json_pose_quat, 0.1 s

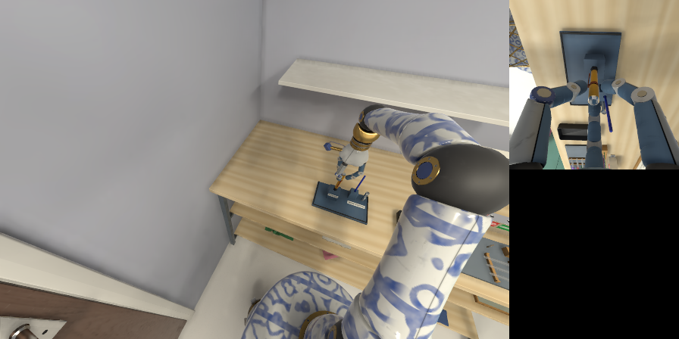R 569 63 151, -1 0 -100, 88 -47 0, 22, tips 0 -19 146, 17 10 147, -16 10 146. Base. Camera 12 184 695, 61 28 -74, 41 -91 0
{"arm": {"position": [0.569, 0.063, 0.151], "rotation": [0.001, -0.858, -0.513, 0.003], "gripper": 0.022, "thumb": [0.000, -0.019, 0.146], "index": [0.017, 0.010, 0.147], "middle": [-0.016, 0.010, 0.146]}, "base": [0.000, 0.000, 0.000]}

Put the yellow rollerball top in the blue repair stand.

{"arm": {"position": [0.569, 0.064, 0.151], "rotation": [-0.003, -0.963, -0.269, 0.003], "gripper": 0.023}}
